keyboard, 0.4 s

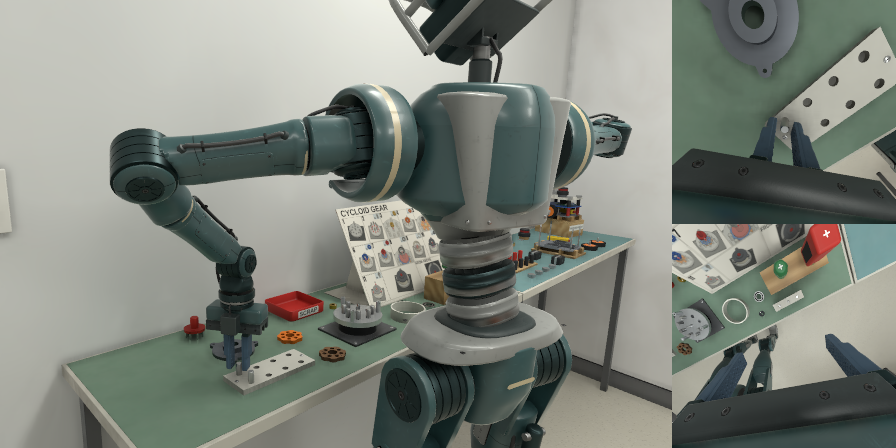R 378 178 1286, 1 100 0, 87 0 50, 110. L -183 466 892, 0 100 0, 98 0 -20, 21. Base. Camera 503, 0 20 98, 100 -2 0

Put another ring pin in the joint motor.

L> f1 w1 x21
